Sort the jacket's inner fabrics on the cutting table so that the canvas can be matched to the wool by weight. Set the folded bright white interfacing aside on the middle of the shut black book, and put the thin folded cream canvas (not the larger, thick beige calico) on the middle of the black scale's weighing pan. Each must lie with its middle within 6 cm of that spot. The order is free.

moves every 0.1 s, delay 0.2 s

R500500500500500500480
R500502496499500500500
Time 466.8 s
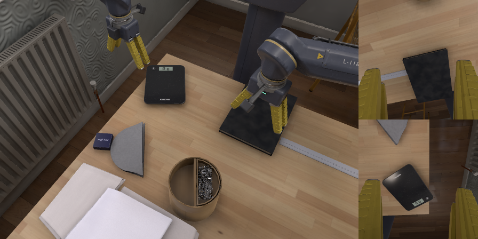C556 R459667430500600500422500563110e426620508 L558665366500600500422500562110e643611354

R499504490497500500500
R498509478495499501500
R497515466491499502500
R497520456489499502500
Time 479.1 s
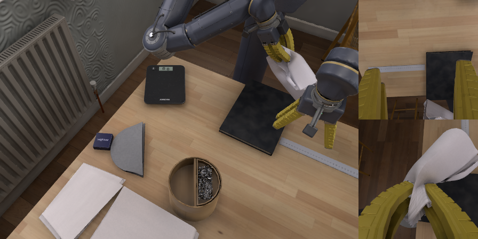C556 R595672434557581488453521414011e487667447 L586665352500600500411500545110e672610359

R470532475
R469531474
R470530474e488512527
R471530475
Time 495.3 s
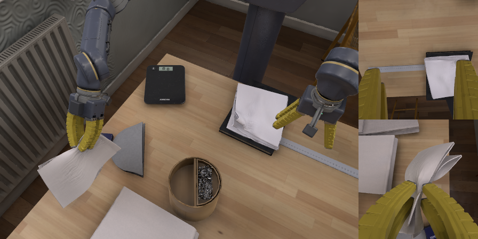C556 R430683352479576438414515548008e442639474 L586665352500600500411500545110e672610359

hold
hold
hold
hold
hold
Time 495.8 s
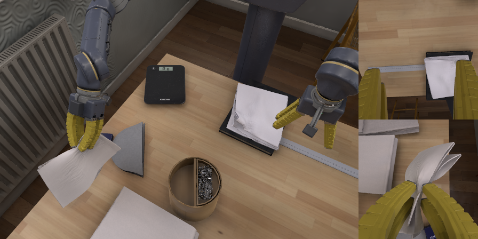C556 R430683352479576438414515548008e442639474 L586665352500600500411500545110e672610359

hold
hold
R503500506500497501500
R506500513500494501500
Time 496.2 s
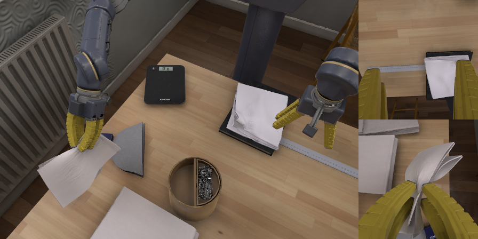C556 R430683352479576438414515548008e442639474 L586665352500600500411500545110e672610359

R510501524500489501500
R514501532500485501500
R517502538500482502500
R518502539501481502500
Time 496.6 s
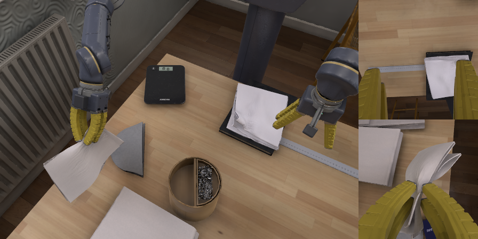C556 R433683359484575436409513538008e439640480 L586665352500600500411499545110e672610360

R518502539501480501500
R518501540501480501500
R518501540500480501500
R518502540500480502500
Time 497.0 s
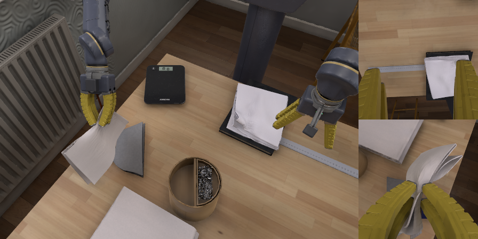C556 R441684375499576434401510513008e433639497 L586665352500600500411499545110e672610360

R518502540501481502500
R519502540501481501500
R518501540501480501500
R518501540501480501500
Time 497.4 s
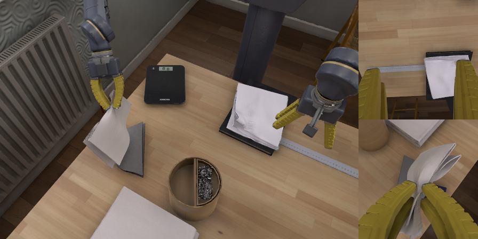C556 R448685392514576437401507486008e429636513 L586665352500600500411499545110e672610359

R518501540500480502500
R518501540500480502500
R518502541501480501500
R518502540501481501500
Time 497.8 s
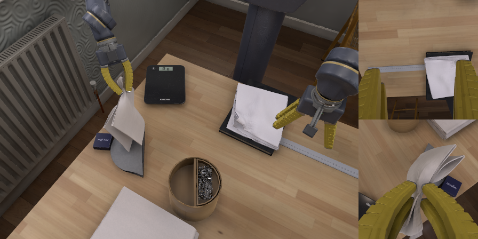C556 R456685408529577443409504459008e428633526 L586665352500600500411499545110e672610359

R518502540501481502500
R518502541501480502500
R518501540501480501500
R518501540501481501500
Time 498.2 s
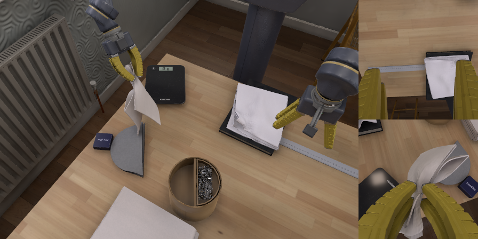C556 R464686425541579453423502437008e428629537 L586665352500600500411499545110e672610359

R517501541501481502500
R518502541501480502500
R518502540501480502500
R517502540501481502500
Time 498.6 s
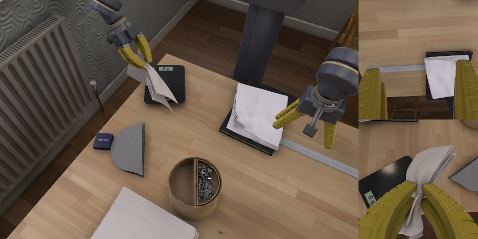C556 R471686442549580466443501418008e428625545 L586665352500600500411499545110e672610360

R517503539501481501500
R515507534501481501500
R512517520501482501500e499504494
R507527504501485502500
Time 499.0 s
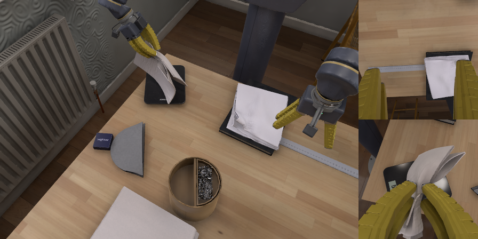C556 R479687459554582481467500406008e429622552 L586665352500600500411500545110e672610359

R501532484500491501500
R496534472
R494532467
R493530468
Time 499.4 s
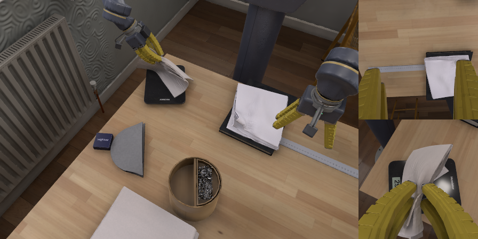C556 R481697459555583491484500401007e429627546 L586665352500600500411500545110e672610359

R494526472500500501500
R495522476
R496517481
R497512487500500501538
